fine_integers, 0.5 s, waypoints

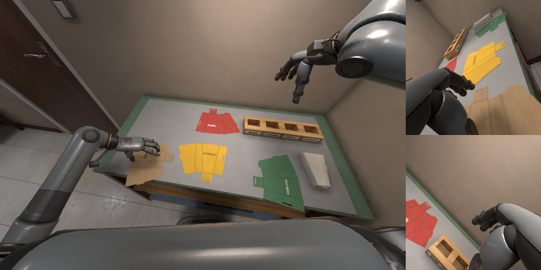R 490 -292 371, 0 0 -100, 100 0 0, 96, tips 17 -13 122, 29 106 123, 6 107 125, -18 107 121. L 421 249 74, 3 -16 -99, -22 96 -16, 96, tips 17 13 122, 29 -106 123, 6 -107 125, -18 -107 121. Base. Camera 123 -3 631, 59 -2 -81, -4 -100 0
48983,-29179,37137,-22214,-22206,4,9600,1684,-1272,12193,2906,10597,12349,560,10700,12461,-1797,10679,12108,42085,24882,7356,-3443,30951,-2479,9600,1694,1268,12195,2906,-10599,12348,560,-10691,12459,-1799,-10701,12100,0,0,0

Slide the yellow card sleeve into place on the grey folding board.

47121,-34818,26945,-20917,-22957,1419,9600,1682,-1267,12195,2905,10593,12351,560,10697,12462,-1797,10676,12109,42092,24880,7362,-3446,30957,-2472,9600,1694,1267,12195,2906,-10599,12348,560,-10691,12459,-1799,-10701,12100,1,0,-1
